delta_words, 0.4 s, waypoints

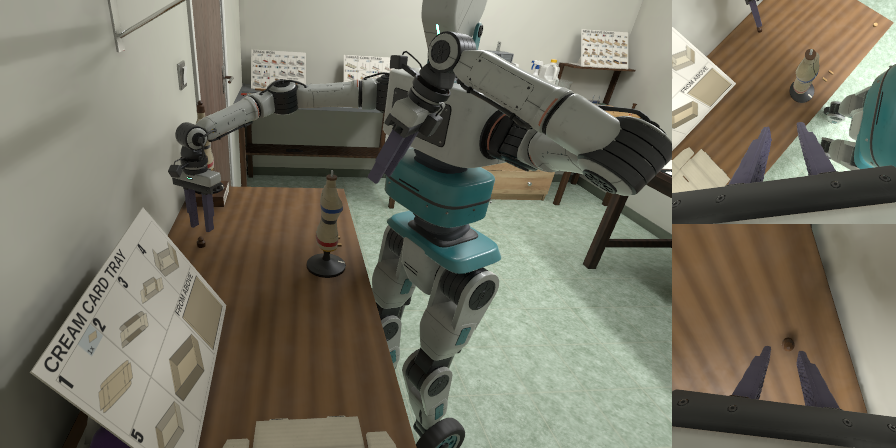R -344 595 1030, 1 100 0, -91 1 41, 43. L 114 307 787, -32 92 22, 58 0 82, 42. Base. Camera 667, 3 48 88, 100 -7 0

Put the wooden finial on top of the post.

R left 10 down 23 near 1 ccw 1 tipleft 1 L right 0 tipaway 0 B500500500
